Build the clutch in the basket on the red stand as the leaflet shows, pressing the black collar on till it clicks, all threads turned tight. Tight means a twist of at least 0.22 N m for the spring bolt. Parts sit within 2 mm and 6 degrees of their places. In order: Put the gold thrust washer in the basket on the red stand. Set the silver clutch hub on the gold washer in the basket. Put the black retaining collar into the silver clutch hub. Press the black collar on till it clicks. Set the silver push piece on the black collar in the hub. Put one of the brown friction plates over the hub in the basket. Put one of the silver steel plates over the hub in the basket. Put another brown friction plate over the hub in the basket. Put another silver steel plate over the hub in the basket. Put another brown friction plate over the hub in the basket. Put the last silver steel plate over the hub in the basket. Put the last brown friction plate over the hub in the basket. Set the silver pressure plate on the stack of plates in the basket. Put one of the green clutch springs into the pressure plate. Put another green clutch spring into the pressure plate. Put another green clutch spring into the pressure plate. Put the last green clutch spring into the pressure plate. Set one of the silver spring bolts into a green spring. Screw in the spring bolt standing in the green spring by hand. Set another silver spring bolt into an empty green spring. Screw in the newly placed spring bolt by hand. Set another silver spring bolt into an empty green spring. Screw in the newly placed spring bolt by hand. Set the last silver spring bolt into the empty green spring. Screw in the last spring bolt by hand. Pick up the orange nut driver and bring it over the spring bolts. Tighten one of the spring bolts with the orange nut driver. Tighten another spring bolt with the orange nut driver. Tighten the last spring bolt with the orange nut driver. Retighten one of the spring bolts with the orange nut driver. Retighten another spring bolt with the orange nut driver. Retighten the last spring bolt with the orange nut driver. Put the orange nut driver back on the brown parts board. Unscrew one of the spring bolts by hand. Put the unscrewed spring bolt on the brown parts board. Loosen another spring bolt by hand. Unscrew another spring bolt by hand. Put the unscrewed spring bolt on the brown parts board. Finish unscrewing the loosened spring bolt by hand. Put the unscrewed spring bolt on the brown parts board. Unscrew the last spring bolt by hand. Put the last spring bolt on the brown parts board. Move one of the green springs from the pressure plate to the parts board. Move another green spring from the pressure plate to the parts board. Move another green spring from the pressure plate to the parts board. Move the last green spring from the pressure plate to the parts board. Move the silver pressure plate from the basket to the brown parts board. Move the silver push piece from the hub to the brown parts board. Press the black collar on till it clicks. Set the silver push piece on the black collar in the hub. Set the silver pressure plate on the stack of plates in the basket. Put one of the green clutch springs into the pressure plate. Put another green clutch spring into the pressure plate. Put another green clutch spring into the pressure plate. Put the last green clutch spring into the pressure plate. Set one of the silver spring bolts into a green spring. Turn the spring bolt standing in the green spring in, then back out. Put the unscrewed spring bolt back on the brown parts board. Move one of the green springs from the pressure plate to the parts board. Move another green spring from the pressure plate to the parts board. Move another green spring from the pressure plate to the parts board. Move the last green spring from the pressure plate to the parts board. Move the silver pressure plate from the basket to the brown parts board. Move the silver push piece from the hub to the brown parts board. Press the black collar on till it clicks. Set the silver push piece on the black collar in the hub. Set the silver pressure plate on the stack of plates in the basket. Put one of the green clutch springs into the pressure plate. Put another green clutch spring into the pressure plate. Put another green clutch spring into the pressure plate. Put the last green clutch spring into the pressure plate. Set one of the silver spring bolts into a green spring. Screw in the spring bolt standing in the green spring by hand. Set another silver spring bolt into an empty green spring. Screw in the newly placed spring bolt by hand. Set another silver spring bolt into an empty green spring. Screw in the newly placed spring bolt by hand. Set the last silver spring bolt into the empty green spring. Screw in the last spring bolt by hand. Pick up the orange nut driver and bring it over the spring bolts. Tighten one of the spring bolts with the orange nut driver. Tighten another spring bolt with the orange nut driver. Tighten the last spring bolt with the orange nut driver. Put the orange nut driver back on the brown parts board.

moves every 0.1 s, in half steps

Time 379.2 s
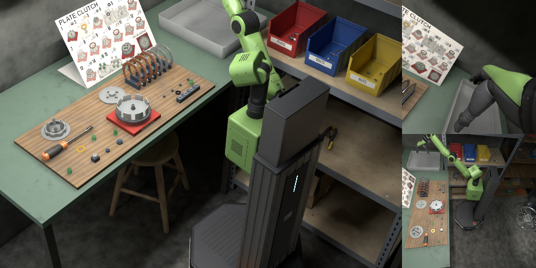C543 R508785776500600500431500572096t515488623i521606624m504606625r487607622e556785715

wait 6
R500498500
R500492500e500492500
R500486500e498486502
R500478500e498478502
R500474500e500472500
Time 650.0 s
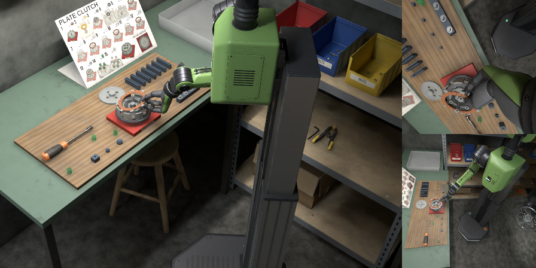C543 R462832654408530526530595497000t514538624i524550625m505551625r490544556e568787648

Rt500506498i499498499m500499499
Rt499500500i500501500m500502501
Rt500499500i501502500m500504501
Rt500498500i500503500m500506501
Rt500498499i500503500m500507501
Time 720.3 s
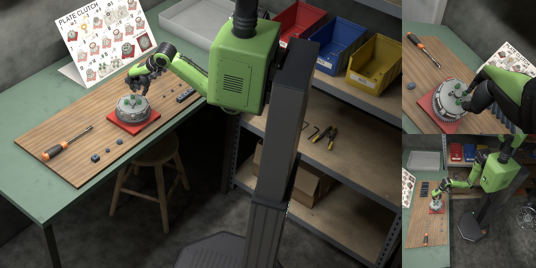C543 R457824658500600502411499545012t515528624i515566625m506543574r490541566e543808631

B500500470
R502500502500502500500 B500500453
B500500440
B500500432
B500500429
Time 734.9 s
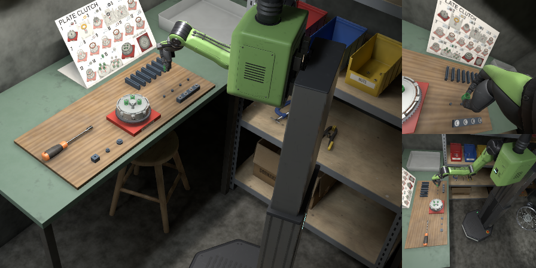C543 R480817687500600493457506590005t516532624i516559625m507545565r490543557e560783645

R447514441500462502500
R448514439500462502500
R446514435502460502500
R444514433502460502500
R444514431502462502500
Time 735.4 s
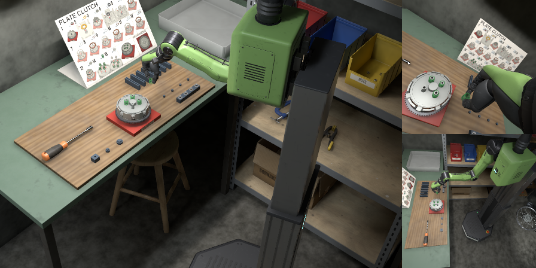C543 R466820671501600495428504570005t516532624i516559625m507545565r490543557e553787634

R444514431502462504500
R446514429504462504500
R448512431504464502500
R452512435504466502500
R463508450504474502500
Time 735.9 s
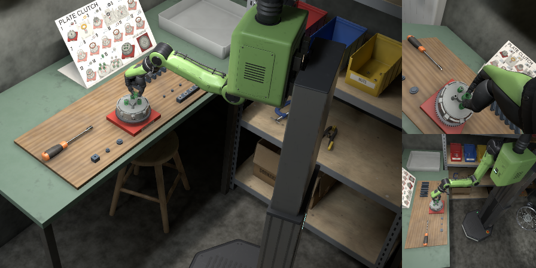C543 R453824654500600499410501544005t516532624i516559625m507545565r490543557e544788621

R476504467502484502500
R489502483
hold
hold
R500500500500500500500
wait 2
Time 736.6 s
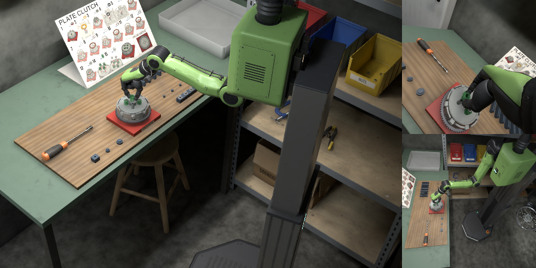C543 R451825651500600500408500539005t516532624i516559625m507545565r490543557e542788618

R500502500502500504500
R502506498504500508500
R506508498505500512500
R506508498507500514500
R506508498507500514500
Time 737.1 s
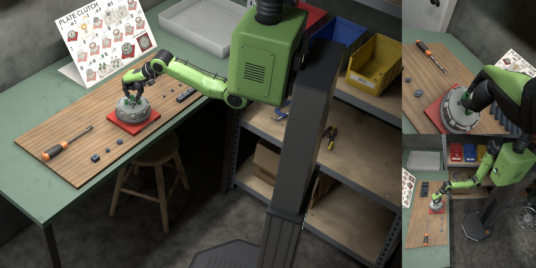C543 R451826651492600503408492539005t516532624i516559625m507545565r490543557e546789616

R506508498507500514500
R508508498507500516500
R508506498507500514500
R508508498505500510500
R502508498502500506500
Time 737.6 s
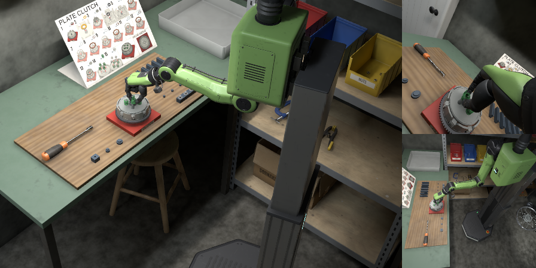C543 R453828651481598508410479538005t516532624i516559625m507545565r490543557e553790614

R498510500
R494506500
R494502502498500496500
R494500502498500494500
R496500502498500492500
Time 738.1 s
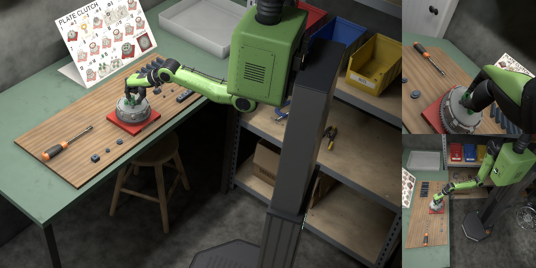C543 R452829651482598507410480538005t516532624i516559625m507545565r490543557e551790614

R496500500498500492500
R496500500495500490500
R496500500495500488500
R496502502493500486500
R496502502493502486500
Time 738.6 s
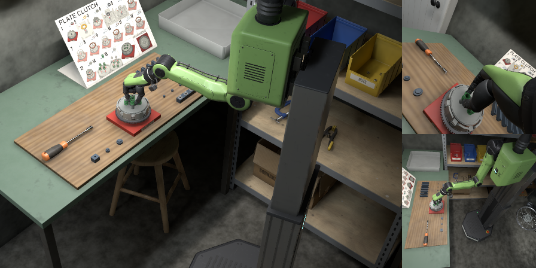C543 R451829651491600504408490539005t516532624i516559625m507545565r490543557e547789616

R498506502493500488500
R500508500495500488500
R500510500t500502500
R500512500t499500500i500498499
R500510500t499497502i500503502m500499510r500497509
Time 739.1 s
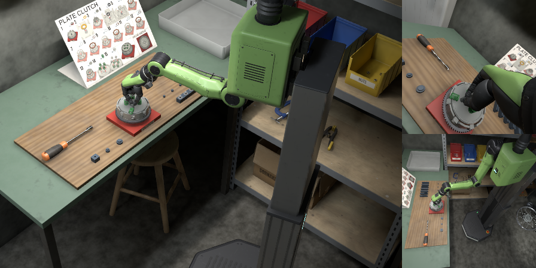C543 R451831652498600500408498539000t516537623i517552623m507545564r490543557e543788617

Rt499500502i499503503
Rt499496501i499502502
R498502500500500500500i500500501
Rt500504499i500501500
Rt501510498i501497499m500500498r500501498
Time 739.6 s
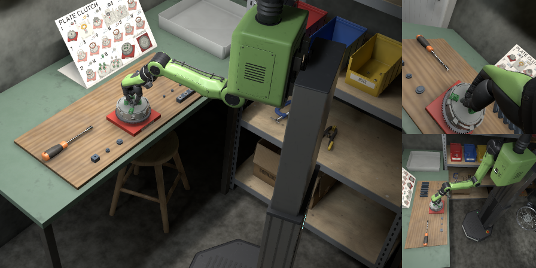C543 R451831652498600501408498539000t515534624i517550624m507544574r490540566e543788617

Rt501510498m500500497r501500497
Rm500500497
Ri500497499m500500497r500500497
Rm500500497r500500497
Rt500503501i500500501m500500504r500500503
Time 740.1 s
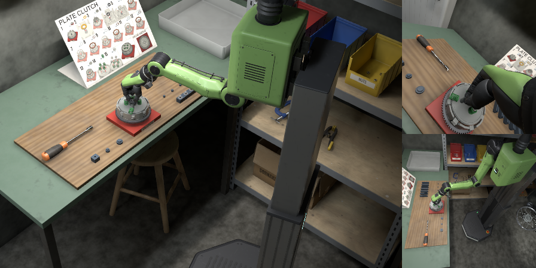C543 R451831652498600501408498539000t515539624i517550624m507544569r490540562e543788617

Ri500500501
Rt500504500
Rt500505499i500496499m499500500
Rt501509497i501491497m500500497r500501498
R500502500r500500497
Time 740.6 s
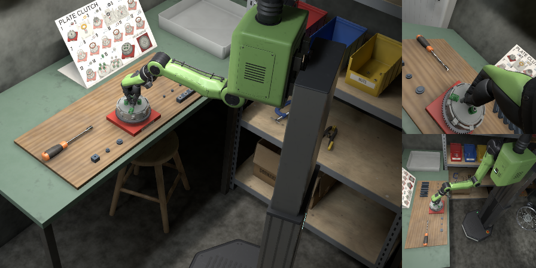C543 R451830652498600501408498539000t514541625i517551626m506544573r490541565e543788617

R500494502m500500497
R500482502m500500497r500500497
R500468500m500500497r500500497
R500462500m500500497r500500497
R500468500m500500497r500500497
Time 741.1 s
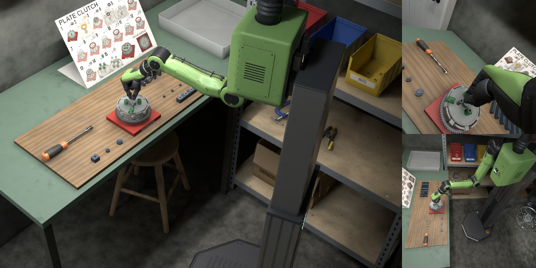C543 R451824652498600501408498539000t514541625i517551625m506544568r490540560e542788618

R500484500m500500497r500501498
Rm500500497r500501498
Rm500501498r500501499
Rt501506498i501495498r499501499
Rt501505498m500500501r500501501
Ri501496499m500499502r500500502
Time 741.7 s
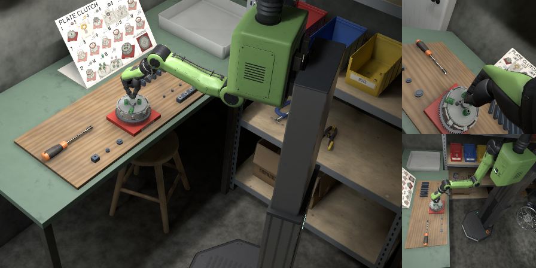C543 R451823652498600501408498539000t514540624i517551625m506544565r490542558e542788618

Rt501505498m500499503
hold
Rr500500501
Rt501504498
B500500502
Ri501497499 B500500508
B500500518
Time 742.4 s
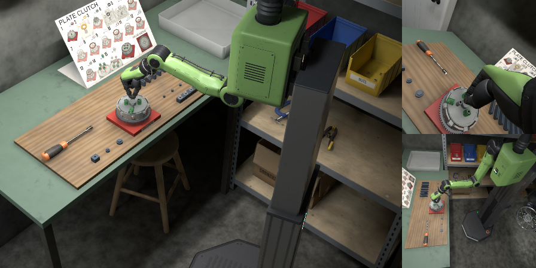C543 R450823651498600501408498539000t514539624i517550625m506544568r490542560e542788618

B500500528
R498500498 B500500538
Rm500500501 B500500547
Rt501505499r500499501 B500500556
Ri500499500 B500500563
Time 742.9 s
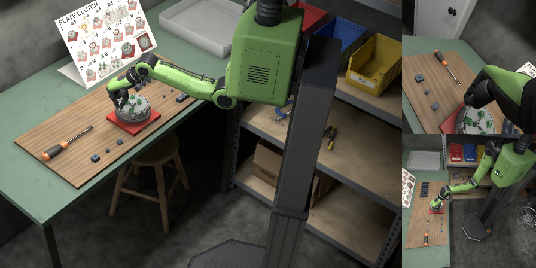C543 R439823634498600500403498525000t515539624i518549625m506544568r490541561e534788614

R500500498 B500500569
Rt500505498m500500501 B500500575
Ri500498499m500500501 B500500580
R500500498m500500499 B500500583
Rm500500499 B500500585
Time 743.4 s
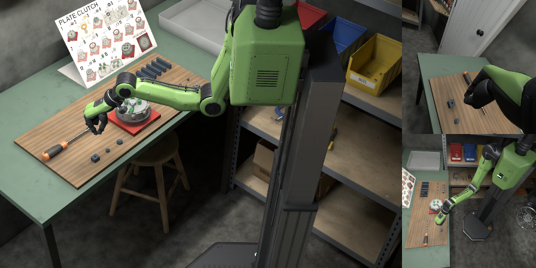C543 R424823598498600500400498498000t514540624i518551625m506544569r490541561e521788604

Rr500501499 B500500586
B500500586
B500500584
B500500580
B500500576
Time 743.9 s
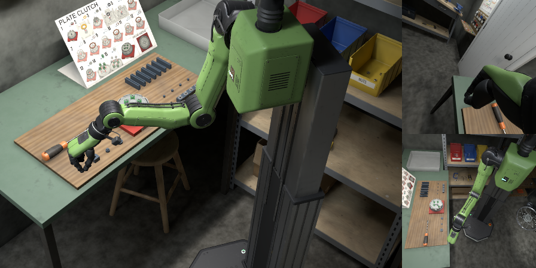C543 R420823554498600499405498469000t514540624i518551625m506544568r490542560e511788589

B500500571
B500500565
B500500557
R500498500 B500500549
B500500540
